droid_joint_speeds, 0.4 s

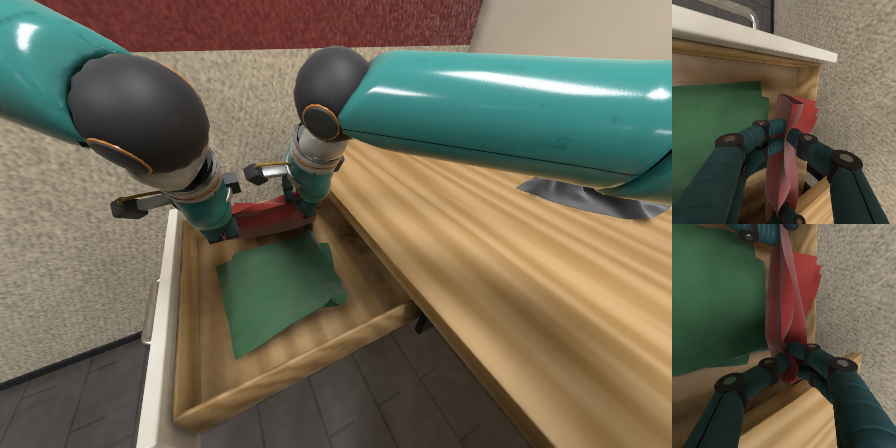R joints 64 16 -64 82 34 -63 46, 527 108 820, 48 34 -81, 69 41 59, 0, tips 0 -1 143, 12 11 148, -12 14 144. L joints 80 52 -99 115 38 -82 -53, 465 220 818, 51 30 -81, 69 41 59, 0, tips 0 11 145, 12 -5 146, -12 -6 146. Torso joints 486. Base. Head 5 40. Camera 193 8 1052, 76 7 -64, 9 -100 0

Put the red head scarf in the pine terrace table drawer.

[-0.12, 0.08, -0.04, 0.19, 0.01, -0.13, 0.05, 1.00, 0.000, 0.000, 0.000, 0.000, 0.000, 0.000, 0.000, 0.000, 0.000, -0.10, -0.10, 0.01, 0.05, 0.02, -0.03, 0.11, 1.00, 0.000, 0.000, 0.000, 0.000, 0.000, 0.000, 0.000, 0.000, 0.000, 0.000, 0.000, 0.000, 0.000, 0.00, 0.00]
